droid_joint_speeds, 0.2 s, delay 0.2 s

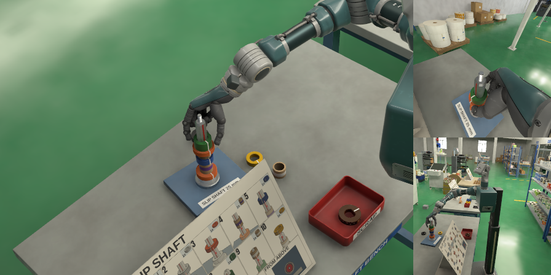R joints 70 40 -87 102 54 -40 70, 560 29 173, -11 49 -87, 98 21 -1, 38, tips 16 10 124, 15 82 125, 6 44 74, -10 41 64, -21 39 59. Torso joints 753. Base. Camera -86 976 1396, 38 -57 -73, -87 -48 -8

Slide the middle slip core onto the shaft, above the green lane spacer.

[-0.14, 0.37, 0.02, 0.26, -0.09, 0.10, -0.03, 0.66, 0.000, -0.010, 0.000, 0.000, 0.014, 0.000, 0.000, 0.000, 0.000, 0.000, 0.000, 0.000, 0.000, 0.000, 0.000, 0.000, 0.000, 0.000, 0.00]
